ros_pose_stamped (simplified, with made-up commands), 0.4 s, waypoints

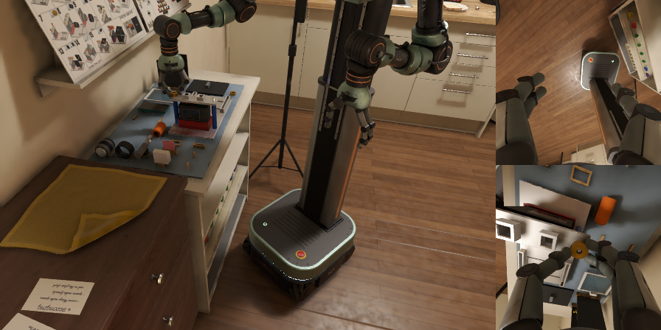R 402 -399 162, 0 0 -100, 85 -53 0, 18, tips 0 -18 144, 12 18 146, -12 15 146. L 251 251 255, 0 0 -100, 0 -100 0, 100, tips 0 60 146, 12 -58 147, -12 -58 147. Base. Camera 991 672 789, -52 -57 -63, -75 66 2
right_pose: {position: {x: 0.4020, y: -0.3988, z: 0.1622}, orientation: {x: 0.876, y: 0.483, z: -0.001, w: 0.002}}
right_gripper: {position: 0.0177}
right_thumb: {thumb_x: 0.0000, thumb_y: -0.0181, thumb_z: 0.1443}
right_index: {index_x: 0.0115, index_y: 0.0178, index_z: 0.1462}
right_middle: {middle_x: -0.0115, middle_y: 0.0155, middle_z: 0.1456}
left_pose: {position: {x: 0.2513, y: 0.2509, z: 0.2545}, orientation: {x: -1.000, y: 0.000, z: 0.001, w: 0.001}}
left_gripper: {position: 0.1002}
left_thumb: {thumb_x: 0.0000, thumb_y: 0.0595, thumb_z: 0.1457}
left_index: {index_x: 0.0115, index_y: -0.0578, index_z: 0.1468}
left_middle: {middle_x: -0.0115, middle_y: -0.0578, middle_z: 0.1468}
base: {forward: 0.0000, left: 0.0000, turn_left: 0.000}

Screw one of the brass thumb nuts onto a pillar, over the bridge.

right_pose: {position: {x: 0.4041, y: -0.3936, z: 0.1603}, orientation: {x: 0.999, y: 0.037, z: -0.001, w: 0.000}}
right_gripper: {position: 0.0030}
right_thumb: {thumb_x: 0.0000, thumb_y: -0.0057, thumb_z: 0.1396}
right_index: {index_x: 0.0115, index_y: 0.0065, index_z: 0.1421}
right_middle: {middle_x: -0.0115, middle_y: 0.0093, middle_z: 0.1437}
left_pose: {position: {x: 0.2518, y: 0.2513, z: 0.2543}, orientation: {x: -1.000, y: 0.000, z: 0.001, w: 0.001}}
left_gripper: {position: 0.1004}
left_thumb: {thumb_x: 0.0000, thumb_y: 0.0587, thumb_z: 0.1453}
left_index: {index_x: 0.0115, index_y: -0.0577, index_z: 0.1470}
left_middle: {middle_x: -0.0115, middle_y: -0.0577, middle_z: 0.1470}
